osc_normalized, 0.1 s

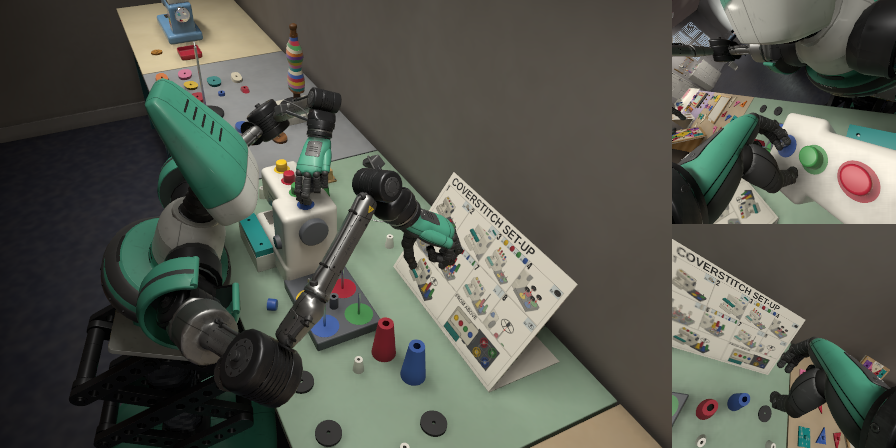R 558 -260 325, 1 0 -100, 100 0 1, 37, tips 15 21 124, 24 73 126, 7 73 125, -10 41 65, -21 39 60. L 376 100 241, 0 0 -100, 39 92 0, 34, tips 15 -22 124, 24 -71 125, 6 -71 125, -10 -40 66, -21 -39 60. Base. Camera 285 -954 1008, 11 77 -63, 99 -15 0

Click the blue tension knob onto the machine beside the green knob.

[0.000, 0.000, 0.000, 0.000, 0.000, 0.000, 0.22, 0.000, 0.000, 0.000, 0.000, 0.000, 0.000, 0.000, 0.000, 0.000, 0.000, 0.000, 0.000, 0.000, 0.000, 0.000, 0.000, 0.000, 0.040, 0.000, 0.000, 0.000, 0.29, 0.000, 0.000, 0.000, 0.000, 0.000, 0.000, 0.000, 0.000, 0.000, 0.000, 0.000, 0.000, 0.000, 0.000, 0.000, 0.000, 0.000, 0.000]
